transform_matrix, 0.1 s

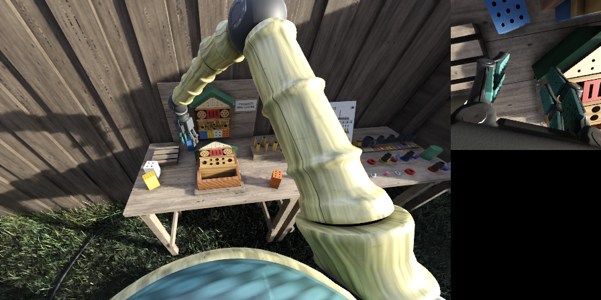R 828 -6 134, -1 -7 -100, -57 -82 6, 60. Base. Camera 131 -23 669, 72 -20 -67, -27 -96 0
matrix: 0.822 -0.570 -0.007 0.828 -0.569 -0.820 -0.071 -0.006 0.034 0.062 -0.997 0.134; gripper: 0.060
base: 0.000 0.000 0.000

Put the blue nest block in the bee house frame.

matrix: 0.722 -0.692 -0.002 0.844 -0.690 -0.720 -0.074 -0.003 0.050 0.055 -0.997 0.133
